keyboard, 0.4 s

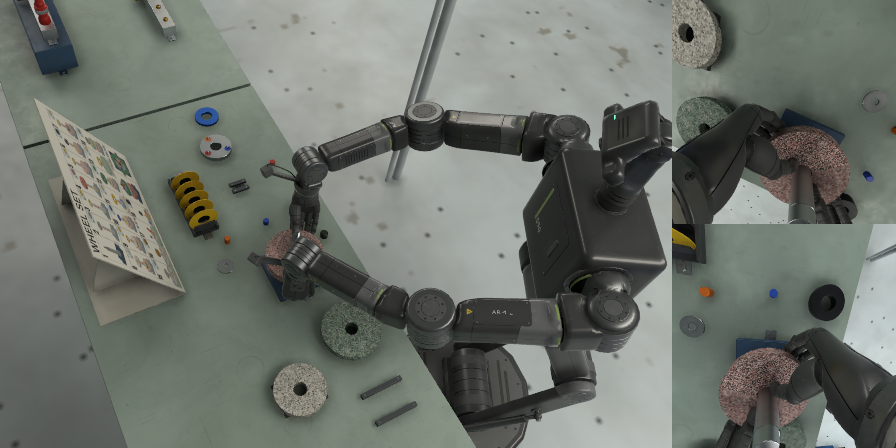R 48 1364 874, -5 65 -76, 3 76 65, 39, tips 15 20 124, 21 74 125, 4 74 125, -13 75 122, -28 76 109. L 44 1364 772, 1 66 75, 1 -75 66, 39, tips 15 -20 125, 21 -74 125, 4 -74 125, -13 -74 121, -28 -76 109. Base. Camera 2294, 9 82 56, 99 -11 0

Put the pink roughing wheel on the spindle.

R> f11 x3 L> f11 w1 x2
